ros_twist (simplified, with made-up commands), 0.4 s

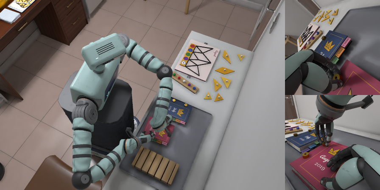R 373 -126 47, -15 69 -71, 97 22 1, 22, tips 13 22 104, 20 57 105, 6 57 105. L 470 -36 46, 0 0 -100, -27 -96 1, 8, tips 12 -28 104, 20 -48 105, 4 -50 105. Base. Camera 547 -639 1438, -18 46 -87, 94 33 -2

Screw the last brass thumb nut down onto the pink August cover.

right_twist: {linear: {x: 0.000, y: 0.000, z: 0.000}, angular: {x: 0.00, y: 0.00, z: 0.00}}
right_gripper: {position: 0.025}
right_thumb: {thumb_x: 0.000, thumb_y: 0.000, thumb_z: 0.000}
right_index: {index_x: 0.000, index_y: 0.000, index_z: 0.000}
right_middle: {middle_x: 0.000, middle_y: 0.000, middle_z: 0.000}
left_twist: {linear: {x: 0.000, y: 0.000, z: 0.001}, angular: {x: 0.00, y: 0.00, z: -0.18}}
left_gripper: {position: 0.010}
left_thumb: {thumb_x: -0.001, thumb_y: 0.046, thumb_z: 0.016}
left_index: {index_x: 0.006, index_y: -0.023, index_z: 0.008}
left_middle: {middle_x: -0.001, middle_y: -0.018, middle_z: 0.007}
cmd_vel: {linear: {x: 0.000, y: 0.000}, angular: {z: 0.000}}
